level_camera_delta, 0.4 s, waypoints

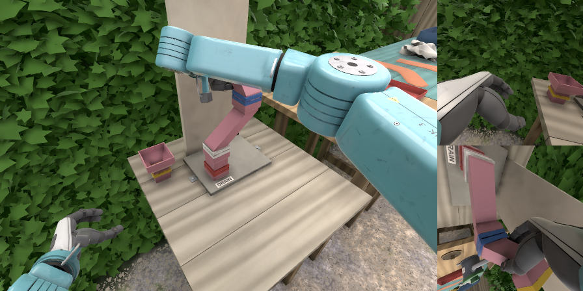R 58 233 544, 91 21 37, -41 60 69, 30, tips 6 19 124, 21 62 124, 4 65 124. L -261 455 265, 38 64 67, 87 1 -50, 57, tips 15 -11 125, 21 -83 126, 4 -83 126. Base. Head -20 40. Camera 523, 0 64 77, 100 0 0

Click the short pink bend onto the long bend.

R502498501500501500485t511545484i499478490m501488495 L500500500t500501500i500500500 B500500500 E499500
